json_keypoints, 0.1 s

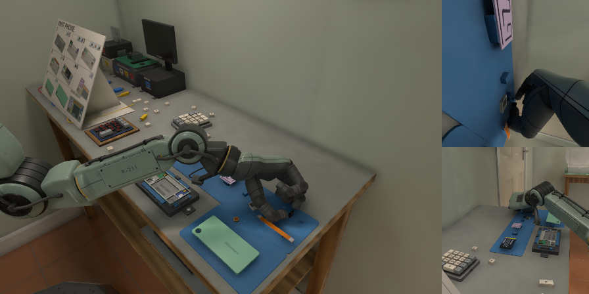R 460 -541 8, -21 -79 -57, 96 -28 4, 9, tips 22 36 129, 23 76 130, 8 52 88, -13 48 79. Camera 40 -660 461, 67 48 -56, 58 -82 -2
{"arm": {"points": [485.2, -445.9, 76.8, 446.2, -536.8, 7.4, 473.8, -545.0, 8.6], "thumb": [21.9, 36.4, 128.8], "index": [23.4, 76.5, 130.5], "middle": [7.5, 52.1, 88.4], "ring": [-13.4, 48.3, 78.9]}}

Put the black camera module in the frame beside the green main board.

{"arm": {"points": [485.2, -446.0, 83.0, 446.1, -536.9, 13.5, 474.0, -545.2, 14.8], "thumb": [22.0, 36.9, 128.8], "index": [23.3, 76.2, 130.3], "middle": [7.7, 52.2, 89.7], "ring": [-13.4, 48.3, 79.1]}}
